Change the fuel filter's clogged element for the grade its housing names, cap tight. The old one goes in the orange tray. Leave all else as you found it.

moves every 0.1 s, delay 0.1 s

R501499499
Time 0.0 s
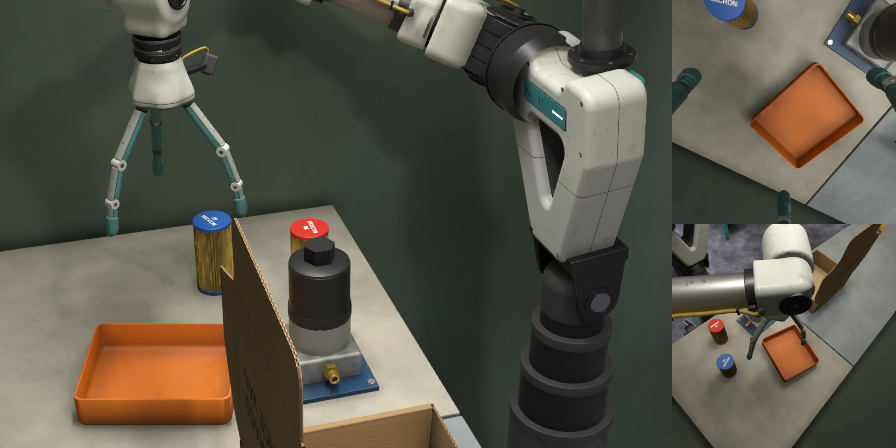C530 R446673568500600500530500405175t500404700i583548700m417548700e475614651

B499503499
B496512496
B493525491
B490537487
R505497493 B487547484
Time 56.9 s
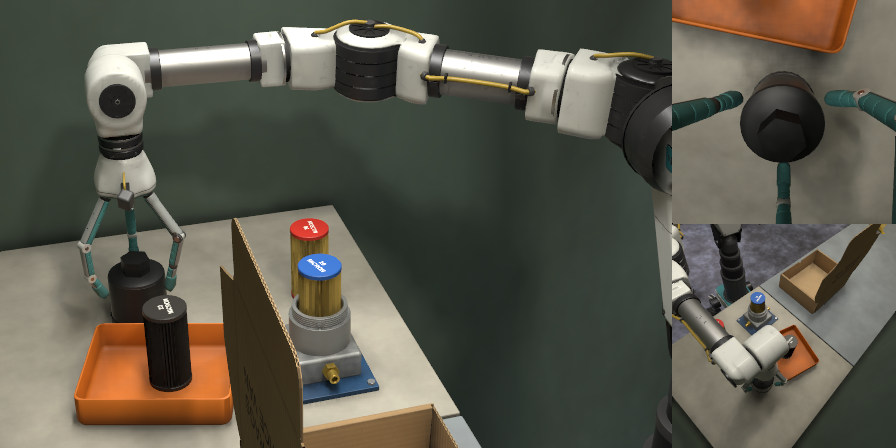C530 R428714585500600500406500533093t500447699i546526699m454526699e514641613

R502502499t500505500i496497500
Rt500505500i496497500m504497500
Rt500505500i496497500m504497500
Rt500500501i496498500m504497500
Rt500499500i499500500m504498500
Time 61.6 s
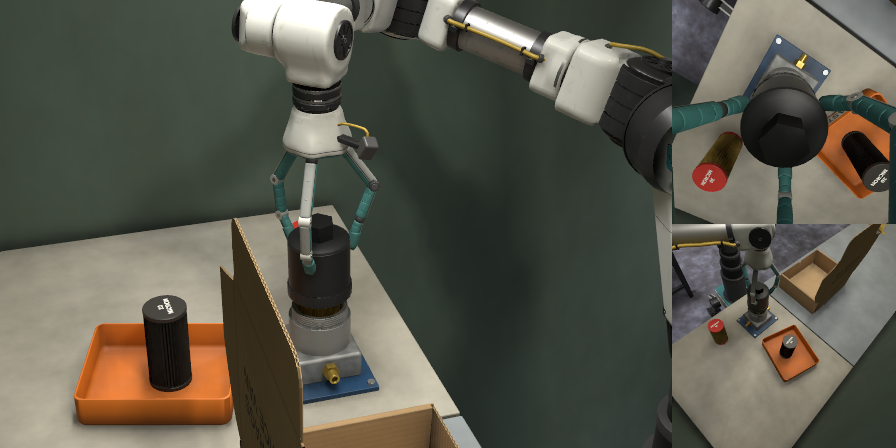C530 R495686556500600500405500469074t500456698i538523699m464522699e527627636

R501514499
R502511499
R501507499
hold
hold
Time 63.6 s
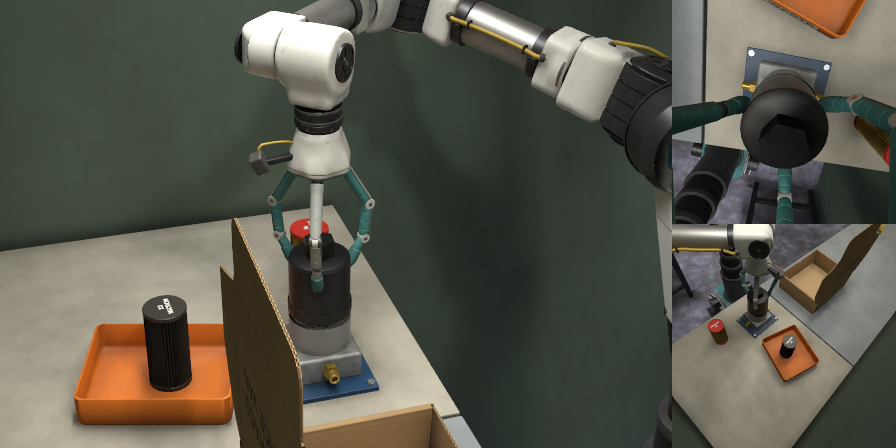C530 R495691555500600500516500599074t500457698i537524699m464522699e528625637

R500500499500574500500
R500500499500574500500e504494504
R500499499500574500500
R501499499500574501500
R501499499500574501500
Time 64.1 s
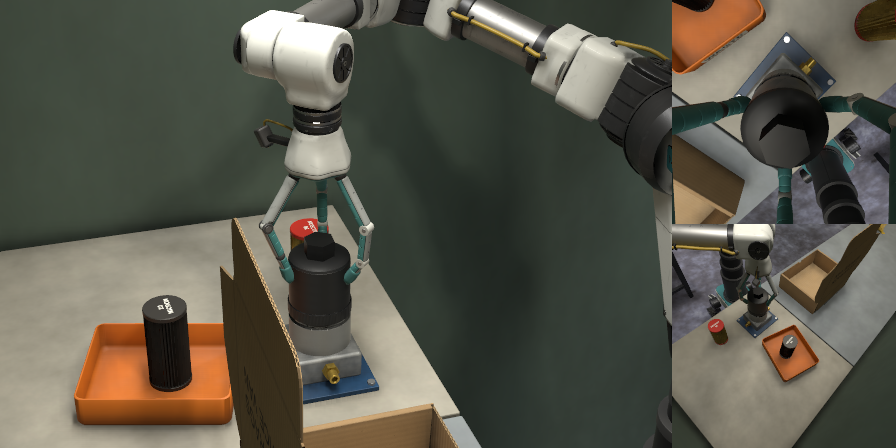C530 R495691555501600500593499538074t500457698i537524699m464522699e529622637

R501499500500574500500e504493502
R501499500500574500500
R501499499500573500500
R501499499500573500500e504491501
R502499499501571500500t500534492i454472484m546474484
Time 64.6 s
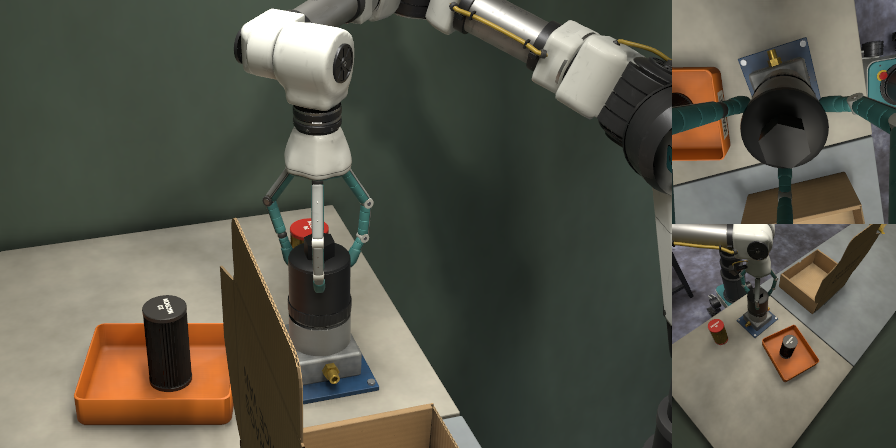C530 R495691555500600500581499441074t500457698i538524699m464522699e530619637

R502499499501560500500t500512498i484490497m516491497
R502499499501546500500t500499500i500501500m499500500
R502499499500528500500t500499500i501501500m499501500
R502499499500512500500t500499500i501501500m499501500
R501499499500489500500t500499500i501501500m499501500
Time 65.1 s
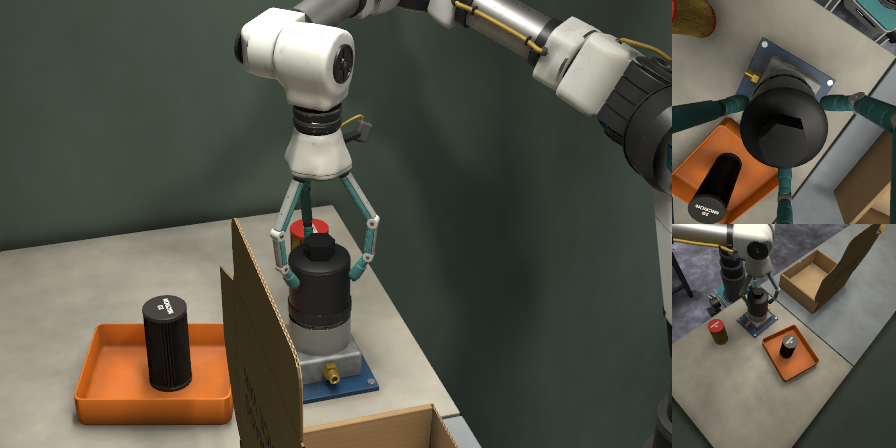C530 R495691555500600500524500403079t500454698i540525699m461524699e531616636

R501499499500468500500t500496500i504502500m495503500
R501499499500449500500t500495501m494503500e499506502
R501499499500436500500i503500500m496501500
R501499499500429501500t500499501
R501499499500427501500
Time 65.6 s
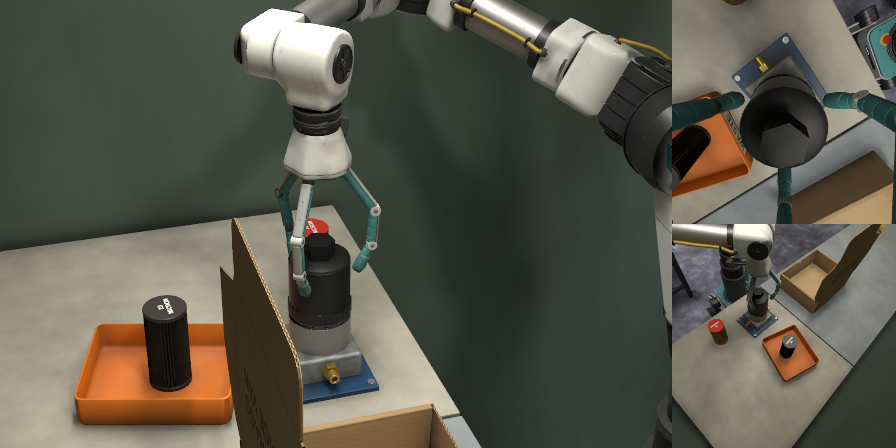C530 R495691555500600500578500438089t500449699i543526699m456526699e530618637

R501499499500426500500e499509504
R501499499500425500500
R502499499500425500500
R502499499500425500500
R501499499500425500500e499508503
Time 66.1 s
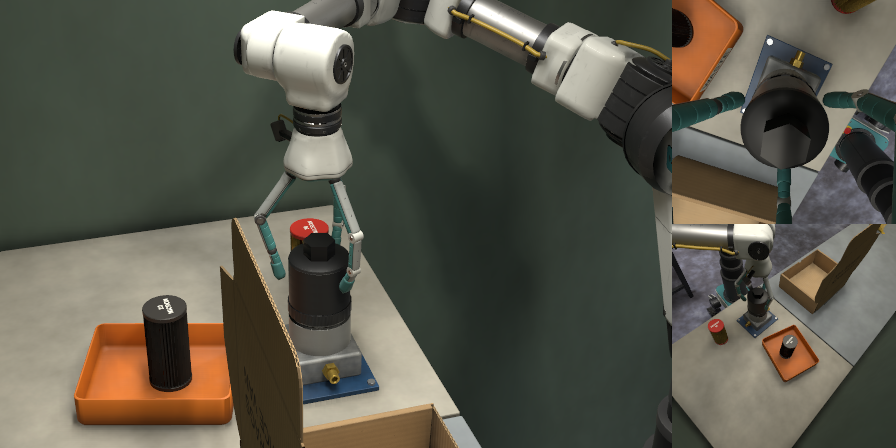C530 R495692555501600500597500525089t500449699i544525699m456526699e529621637

R501499499500425501500
R501499499500424501500
R502499499500424500500
R501499499500425500500e499509502
R501499499500425500500
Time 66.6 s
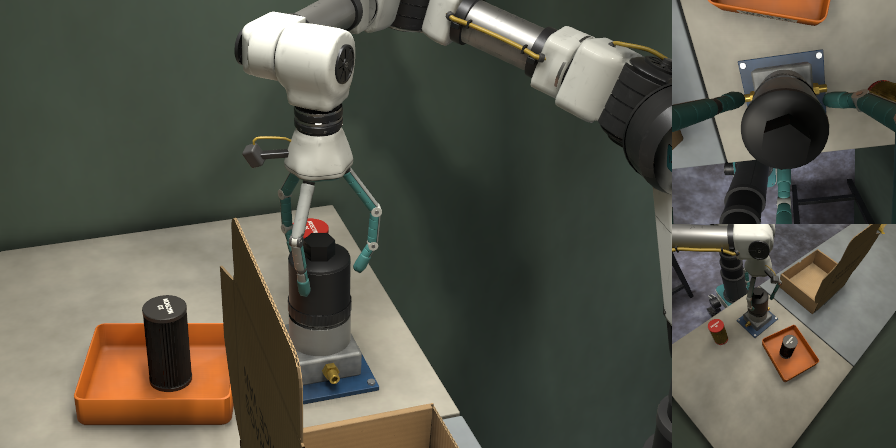C530 R495692555500600500526500596089t500449699i544525699m456526699e528624637

R501498499500425500500
R502499500500425500500e500508503
R501499499500425500500
R501499499500425500500
R501499499500425500500
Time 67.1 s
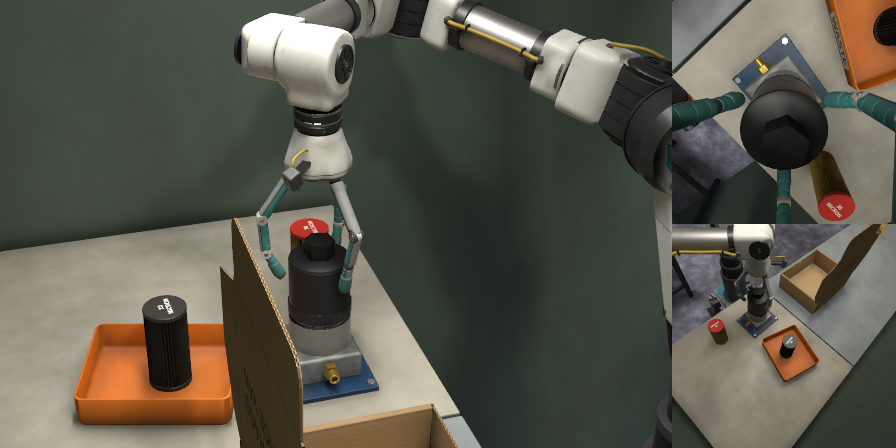C530 R495692555500600500423500564089t500449699i544525699m456526699e527627637

R501499499500426500500e500508503
R501498499500431500500
R501498499500440500500t500503500i498498500m503498500
R501499499500456500500t500505500i496497500m505497500
R501499499500473500500t500505500i496497500
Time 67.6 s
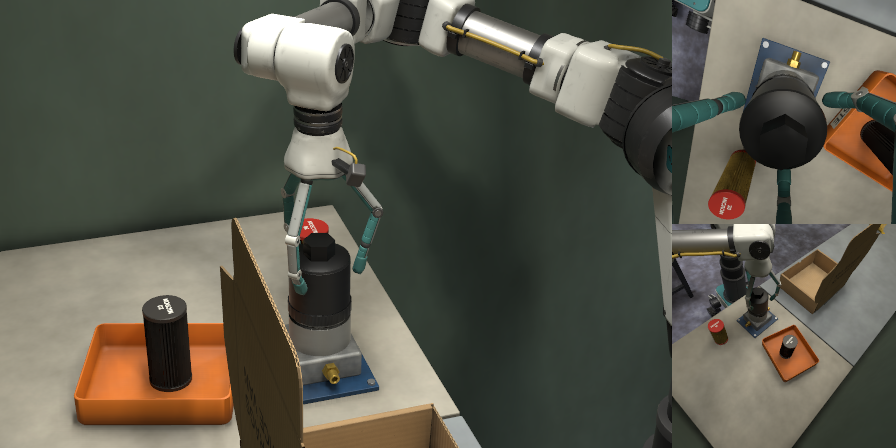C530 R495692555500600500401500485086t500451699i543524699m457525699e527630637

Rt500505500i496498500m504498500
Rt500501500i496498500m504498500
R501499499500498500500i496498500m500500501
Rt500509499i489494499m511494499
Rt500529494i467481492m534481491
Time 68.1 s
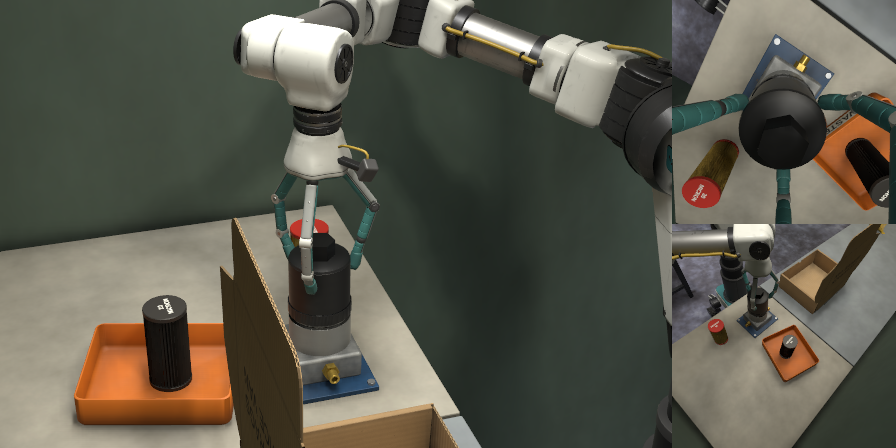C530 R495692555500600500405500469079t500454700i539522699m459523700e527630637

Rt500545487i448470480m554470479
R501499499500505500500t500549485i443467475m559467475
R501498499500513500500e502497502
R500498499500529500500t500546486i442467475
R500498499500547500500m558466475
R500499499500561500500
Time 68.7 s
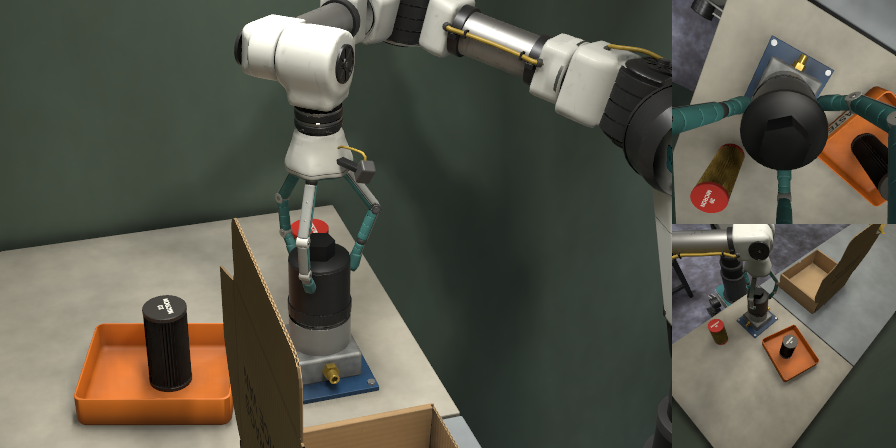C530 R495692555500600500402500480074t500458698i537521699m462522699e527630637

R500499499501569500500e502494501
R501499499501573500500
R501498499500574500500
R501499499500574500500
R501499500500573500500
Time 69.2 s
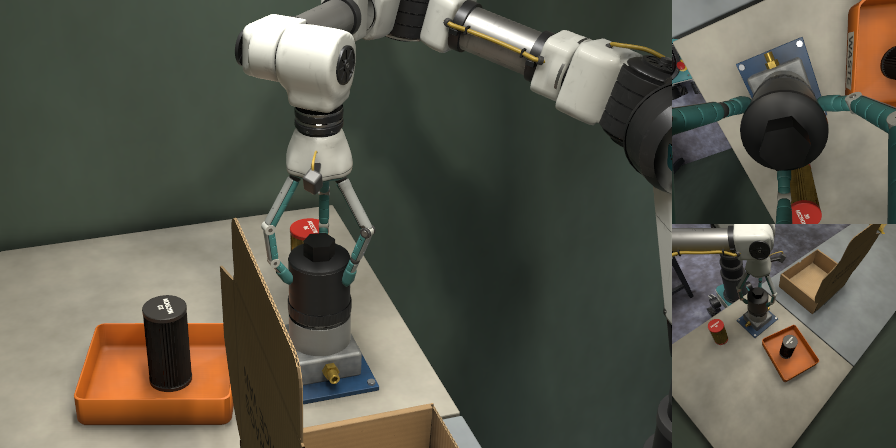C530 R495692555500600500424500565074t500458698i537522699m462523699e527628637

R501498500500573499500e503492502
R501498500500573500500
R501498499500574500500
R502498499500574500500e503494501
R502499499499574500500
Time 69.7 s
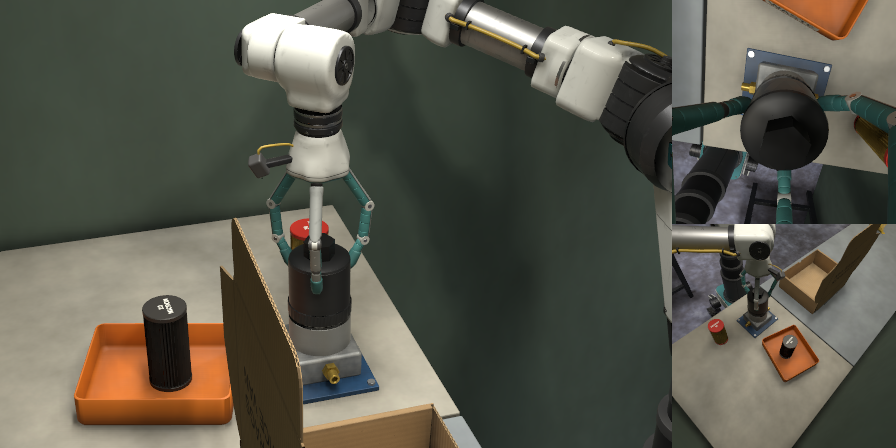C530 R495692555500600500526500597074t500458698i537522699m462523699e528624637

R502498499499573500500e504494503
R502498499500573500500
R502498499500573500500
R502499499500573500500e503492500
R502498499500573500500t500545487m558465475
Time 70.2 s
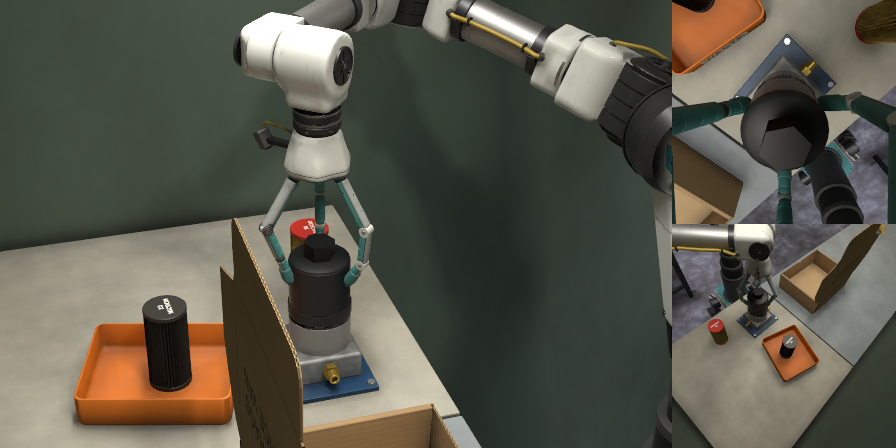C530 R495692556500600500592500539074t500458698i538522699m462523699e529622637

R502498498500573501500i441468475
R502498498500574501500
R502499498500574501500e504491501
R502498498500573500500
R501498498500566500500t500524496i468482492m532481492
